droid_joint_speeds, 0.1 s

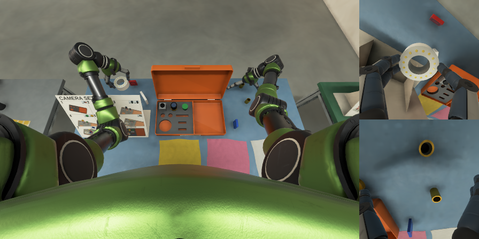R joints 27 42 42 35 -103 68, 618 -430 58, -6 0 -100, -4 -100 0, 126, tips 0 -103 127, 12 102 129, -12 102 129. L joints 22 23 98 43 -109 115, 575 339 204, 0 0 -100, 47 -88 0, 72, tips 0 45 145, 12 -44 146, -12 -44 146. Torso joints 725. Base. Head 0 69. Camera 92 0 854, 36 0 -93, 0 -100 0

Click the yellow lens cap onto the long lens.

[-0.02, -0.02, -0.03, 0.00, 0.04, -0.01, 0.00, 0.000, 0.000, 0.000, 0.000, 0.000, 0.000, 0.000, 0.000, 0.000, 0.00, 0.00, 0.00, 0.00, 0.00, 0.00, 0.55, 0.000, 0.000, 0.000, 0.000, 0.000, 0.000, 0.000, 0.000, 0.000, -0.001, 0.000, 0.000, 0.00, 0.00, 0.00]
